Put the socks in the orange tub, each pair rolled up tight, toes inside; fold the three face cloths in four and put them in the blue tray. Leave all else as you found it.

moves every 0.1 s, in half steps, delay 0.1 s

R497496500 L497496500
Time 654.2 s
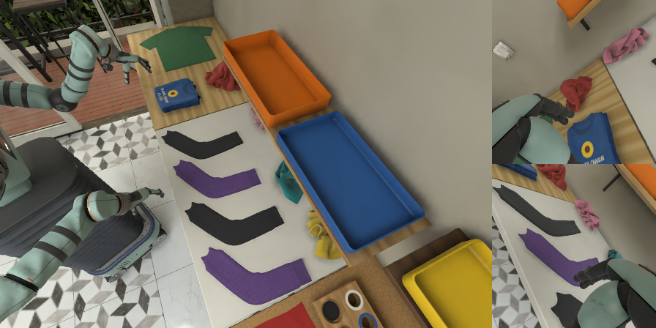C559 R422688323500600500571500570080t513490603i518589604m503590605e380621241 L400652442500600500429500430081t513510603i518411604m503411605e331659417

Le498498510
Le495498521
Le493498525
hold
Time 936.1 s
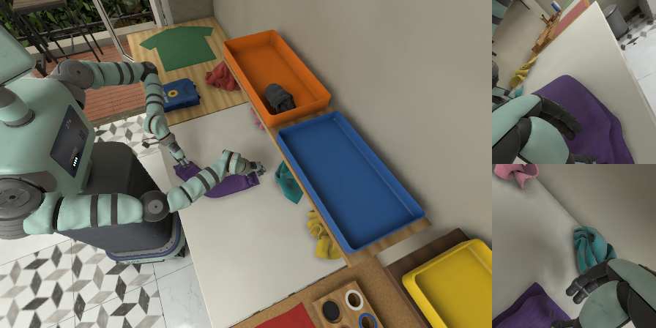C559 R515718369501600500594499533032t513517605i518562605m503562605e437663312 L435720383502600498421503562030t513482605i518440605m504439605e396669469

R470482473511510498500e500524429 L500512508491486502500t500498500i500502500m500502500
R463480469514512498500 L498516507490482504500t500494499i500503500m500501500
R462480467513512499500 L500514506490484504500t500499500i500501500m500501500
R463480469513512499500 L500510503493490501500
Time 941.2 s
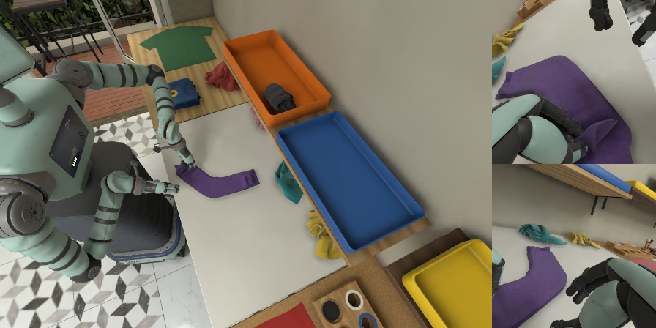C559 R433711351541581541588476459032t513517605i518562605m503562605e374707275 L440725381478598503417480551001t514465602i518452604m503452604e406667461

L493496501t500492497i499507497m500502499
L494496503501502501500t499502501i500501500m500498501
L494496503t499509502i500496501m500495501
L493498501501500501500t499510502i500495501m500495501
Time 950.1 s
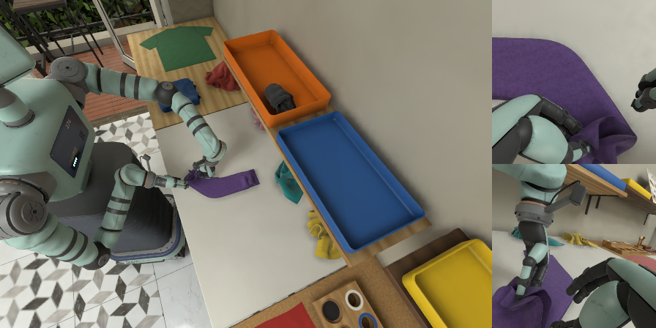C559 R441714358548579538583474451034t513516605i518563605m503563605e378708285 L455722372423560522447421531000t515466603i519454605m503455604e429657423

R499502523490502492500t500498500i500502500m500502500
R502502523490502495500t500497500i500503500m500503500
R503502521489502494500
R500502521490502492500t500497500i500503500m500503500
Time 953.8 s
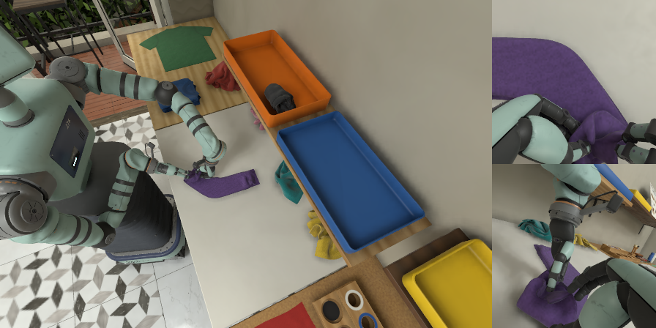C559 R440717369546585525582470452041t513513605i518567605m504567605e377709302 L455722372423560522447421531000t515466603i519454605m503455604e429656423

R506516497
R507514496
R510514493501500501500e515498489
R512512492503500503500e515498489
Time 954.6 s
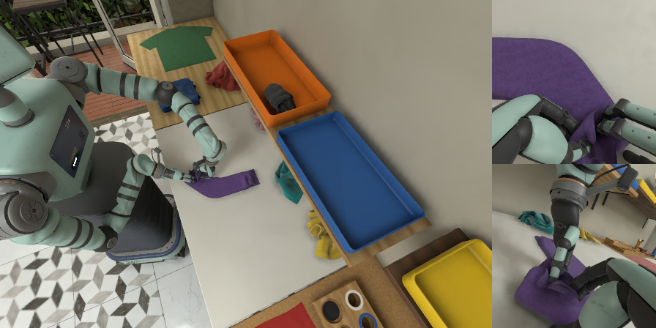C559 R444724368544586527583472451041t513513605i518567605m504566605e380708299 L455722372423560522447421531000t515466603i519454605m503455604e429656423

R507502496
hold
R501502499499500501500
hold
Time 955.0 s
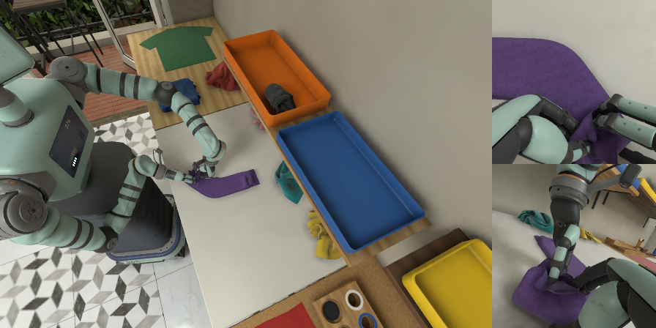C559 R445724367544586527583473451041t514512605i518567605m504566605e381708298 L455722372423560522447421531000t515466603i519454605m503455604e429656423

R499500499500500500500t498500500
hold
hold
R499500499497500497500t498502500i500498500m500498500
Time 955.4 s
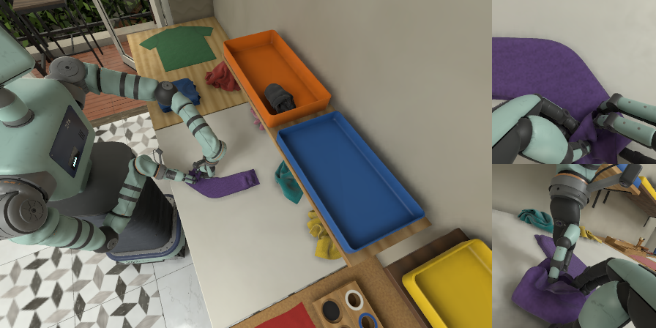C559 R445724367543586527583474451041t514512605i518567605m504566605e381708298 L455722372423560522447421531000t515466603i519454605m503455604e429656423

R501500499t499504500i500497500
R503500497496500496500t499510499i500494500m500497500
R503500497497500494500t499511498i500493499m500496499
R501500499497500494500t500514497i499490498m500494499
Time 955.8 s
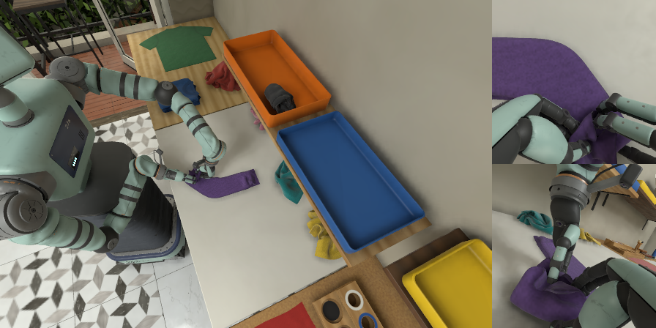C559 R446724367545585526582471452032t514518604i518562605m504563605e381708298 L455722372423560522447421531000t515466603i519454605m503455604e429656423

R500498497t500509498m500494499
R500498497499500496500t501510498i500493499m500494499
R501498499499500496500t500508498i500494499m500495499
R501498499497500497500t500507498i500494499m500496499
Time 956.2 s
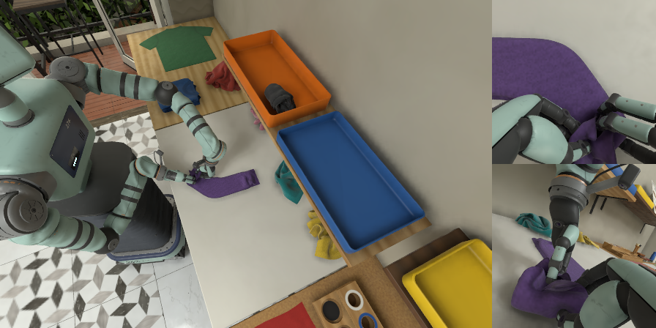C559 R447725366548584525581467452012t514530602i517553604m504556604e382708297 L455722372423560522447421531000t515466603i519454605m503455604e429656423

R501496499497500497500t500506499i500495499m500496500
R501496499497500497500t500505499i500495499m500496500
R500498497499500496500t500505499
R500498497499500496500t500506498i500494499m500496499
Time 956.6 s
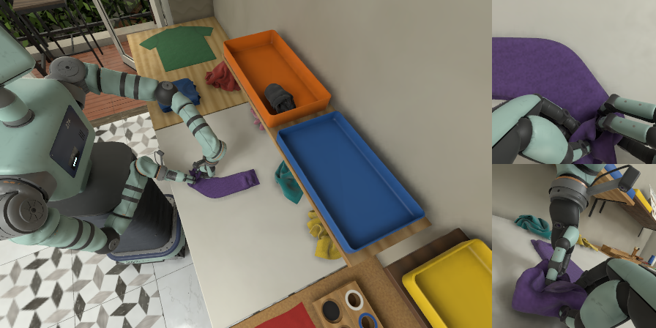C559 R448724366550584523581465452005t514534602i517551604m504552604e383708297 L455722372423560522447421531000t515466603i519454605m503455604e429656423

R501498499t500507498
R501496499499500499500i500493499
R501496499497500497500t500508498i500493498m500497500
Rm500496499
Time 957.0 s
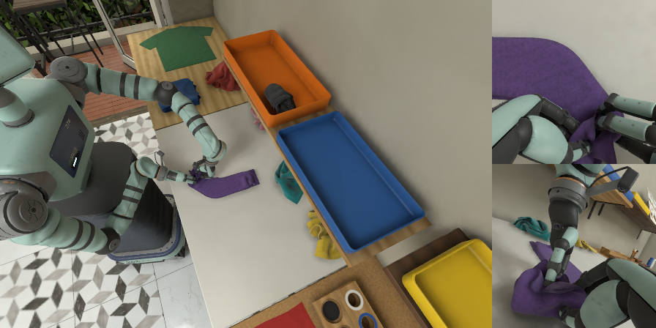C559 R448724366552583522580463453004t514533602i518550604m504551604e383708297 L455722372423560522447421531000t515466603i519454605m503455604e429656423

R499498499t500509497i499492497
Rt500510496m500495498
Rm500496499
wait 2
L497496500t500483493i498512495m501504498
Rt500509497 L496494501t499492497i498506498m501500500
Rt500508497i500493498 Lt498502500i498498500m501496501
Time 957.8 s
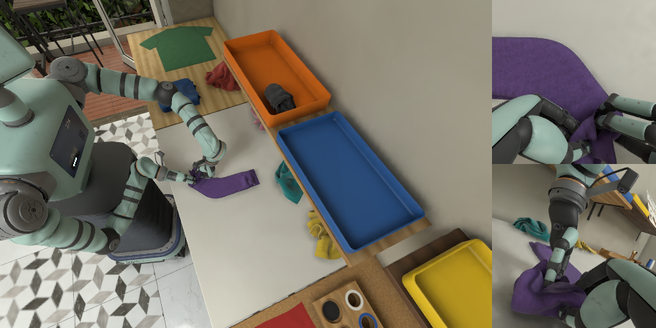C559 R448724365552583522580462453003t514533603i517550604m503549605e383708296 L455722372423560522447421531000t515466604i519453605m503455604e429656423

L497494500t498505501i499497500m500495501
Rt500507498 L497494500t498510501i499493500m500492500
Rt500506498i500494498 L496494501t499506501i500496500m500496500
Rm500498499 Lt500507500i500494500m500494500
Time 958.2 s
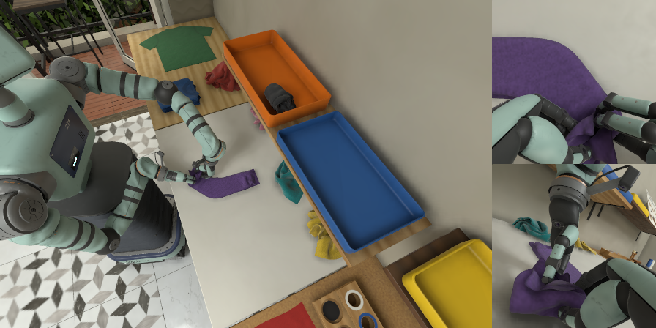C559 R448724365552583522580462453003t514533603i517549605m503549604e383708296 L455721372423560522447421531011t513472604i518449605m504449605e429656424

Rt500505499i500495499 L499494501t500502500i500498500m500498500
Rt499504499i500496499m500498500 L510488502t500505500i500495500m500495500
Rt499503499 L520480501t500503500i500498500m500498500
Rt499502499i500497499 L525478501t500505500i500495500m500495500
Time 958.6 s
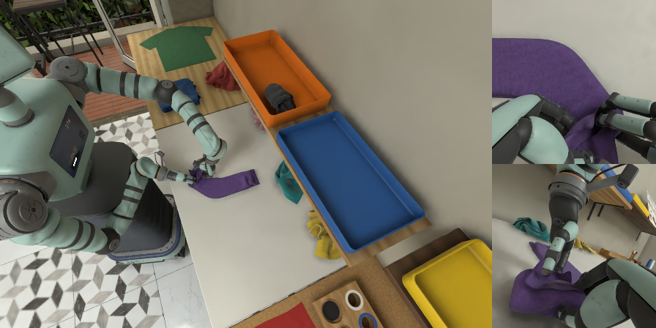C559 R448724365552583521580462453004t514533603i518549605m503549605e383708296 L456719372423560522447421531020t512477604i518444605m504444605e429655424

R500496500501500501500t499501500m500499500 L527478503499498499500t500503500i500498500m500498500
R501492499508500512500t499500500i500499500 L519480509489496491500t500504500i500497500m500496500
R501488499515500522500 L515482519477492483500i500498500m500498500
R501486499516500526500t499500500e500500506 L512484525473490482500t500503500i500497500m500497500
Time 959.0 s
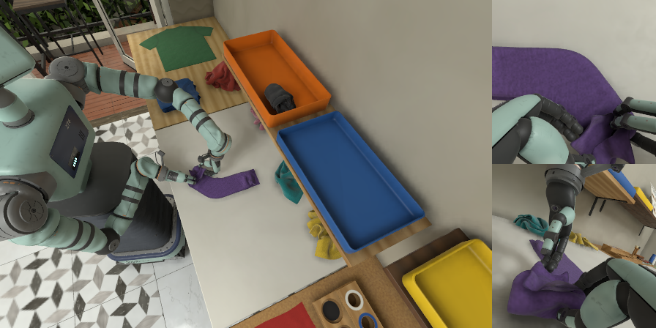C559 R449724365547585525582469452005t513531604i518549605m503549605e383708297 L462716373426565516443426535028t512481604i518441605m504440605e430653424

R503486497516500529500 L510484526474488480500i500497500
R504486496516500529500 L512484525473488479500t500502500m500498500
R506490495517500528500 L512484525471490480500t500502500i500498500m500498500
R506492495517500528500 L512484525473490482500
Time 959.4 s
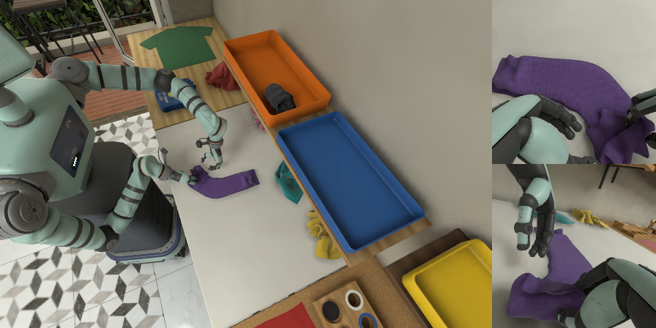C559 R449722365528589536586494449006t513530604i518549605m503549605e381708299 L465713378436577495430444543033t512483604i518438605m503438605e425655440

R506492495516500529500t499500500i499500500e509498513 L509486522474490480500t501502500i500499500
R506492495517500531500e522496507 L501490516477494478500i500499500m500499500
R506492495518500529500e525494504 L493494507483498475500i500499500m500499500
R506492495517500528500i501500500e524494503 L489494502484500474500t500501500
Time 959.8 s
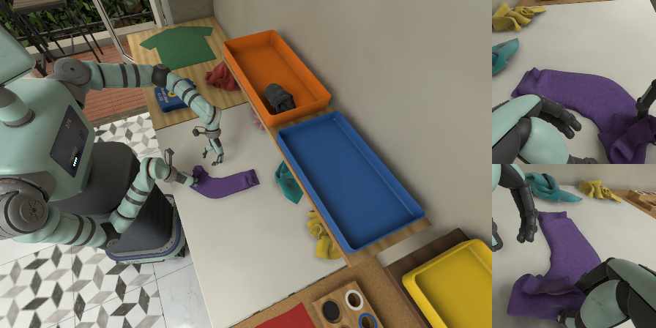C559 R450721365508587548584520450007t512530604i517549605m503549605e383708301 L467711382450583477420465548036t513485604i518436605m503436605e417660452

R506492495516500529500t500501500e527492503 L487494501484500474500i500499500m500499500
R506496495516500529500e527492500 L487496501486500475500
R506498495517500528500e529492496 L489496502486500475500t500501500i500499500m500499500
R506500495517500528500e530492489 L487496501484500474500
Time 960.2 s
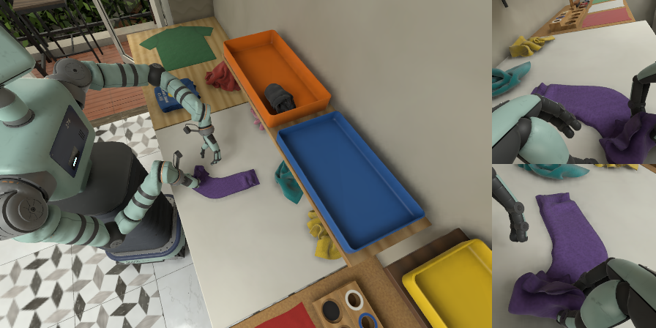C559 R451720364490580559578544454007t512530604i518549605m503549605e388707301 L465711382467589468415487551038t513486604i518435605m503435605e409665460

R506498495516500529500e533490486 L487496501484500474500t500501500i500499500m500499500
R505498493516500529500e535488482 L490496501484500474500t500501500
R505498493517500528500e534488477 L489498502484500474500t500501500i500499500m500499500
R506500495517500528500e535486473 L489498502484500474500t500501500e458524514
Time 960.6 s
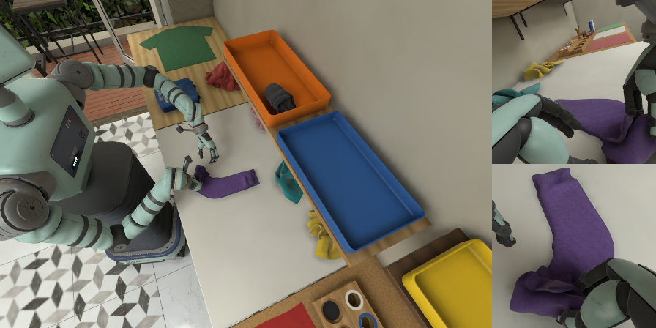C559 R452720363473568568566565461007t512530604i518549605m503549605e394705298 L464710383485589457414510551040t513487604i518435605m503434605e400671465

R504500496516500529500e537484472 L487498501484500474500t500501500i500499500m500499500
R504500496516500529500e535482470 L489498499484500474500t500501500
R503500494516500526500e530484473 L489498499486500475500
R503498494512502516500 L492496500491500484500
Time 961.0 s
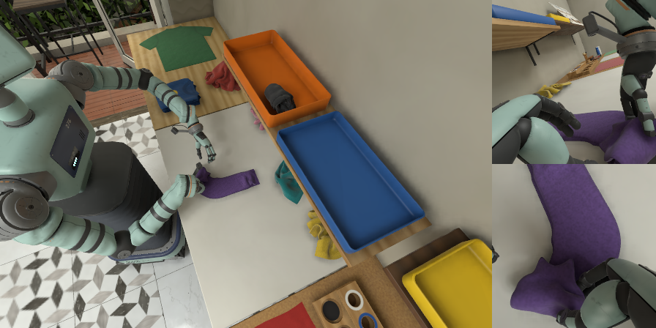C559 R453720363460552576550582470007t512530604i518549605m503549605e402701292 L463710383502584446419533548041t513487604i518434605m503433605e390676467

L496498498
R499496499500500500500
hold
hold
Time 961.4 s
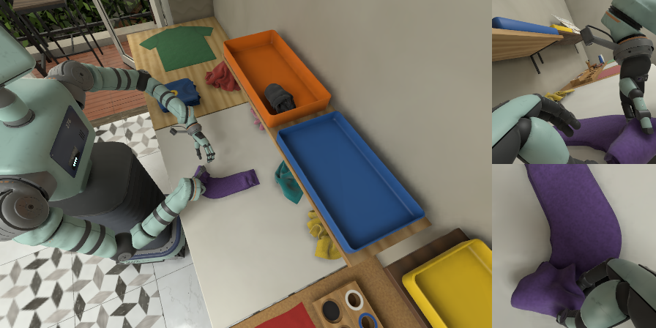C559 R453720363458547578546585473007t512530604i518549605m503549605e404700290 L462710383506583444420538547042t513488604i518434605m503433605e387678468

hold
L488500492495500491500t500502500i500498500m500498500
L477506486489500483500t500503500i500497500
L474508483490500480500t500503500m500497500
L474508483490500480500i500498500
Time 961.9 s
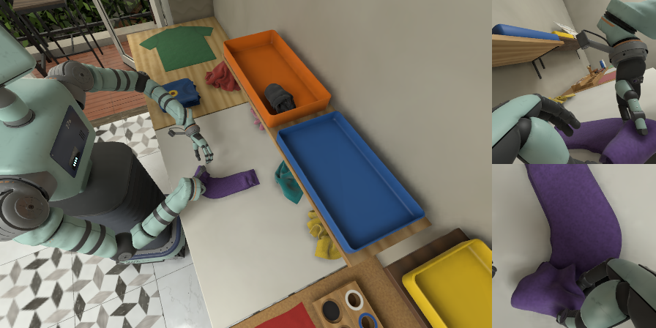C559 R453720363458547578546585473007t512530604i518549605m503549605e404700290 L460711381511580441423544546044t513489604i518432605m503432605e384681467

R499498499 L474510483487500480500t500503500i500498500m500497500
L475510482488500481500i500498500e483510496
L485514484494500487500e478526482
L491516484496500490500i500498500m500499500e476538471
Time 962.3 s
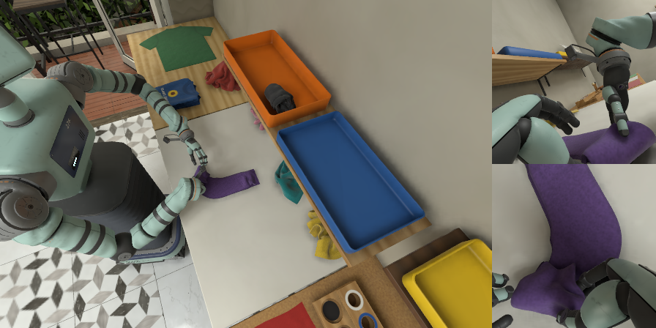C559 R453720363458547578546585473007t512530604i518549605m503549605e404700290 L455713378522572434431559541050t512492604i518430605m503429605e378684467

L494518484496500493500t500501500i500499500e471544462
L495518486496500493500e468546456
L496514490497500494500e473536462
L497510494t500499500i500501500m500501500
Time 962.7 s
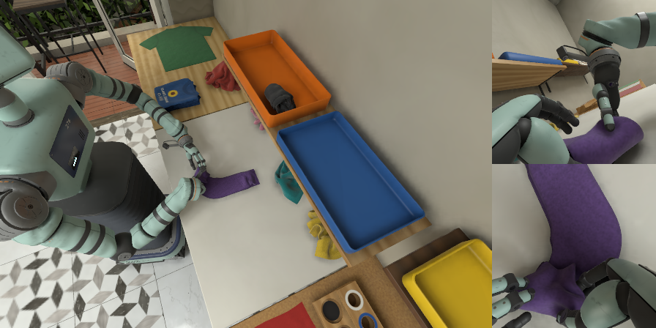C559 R453720363458547578546585473007t512530604i518549605m503549605e404700290 L454718375526568431434565539052t512493604i518428605m503428605e372693459

L499508496500500497500
L500508497t500497500i500503500m500503500
L500506497t500496500m500501500
L500502497t501491500i500505500m500503500
